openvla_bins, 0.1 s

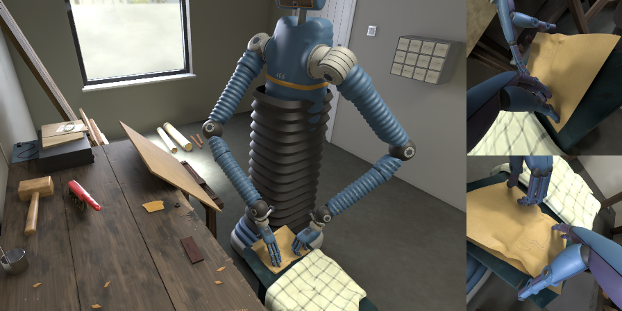R 164 471 1581, -14 71 69, 53 64 -56, 116, tips 16 -20 141, 26 152 119, 4 172 118, -17 156 119. L 359 493 1584, 2 87 50, 91 -22 35, 37, tips 15 -16 144, 23 -68 142, 6 -68 142, -10 -68 137. Camera 1569, 1 -88 -48

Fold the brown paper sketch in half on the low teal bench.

128 128 128 128 128 128 255 128 128 128 128 128 128 128 128 128 128 128 128 128 128 128 128 128 128 81 128 128 128 128 128 128 128 128 128 128 128 128
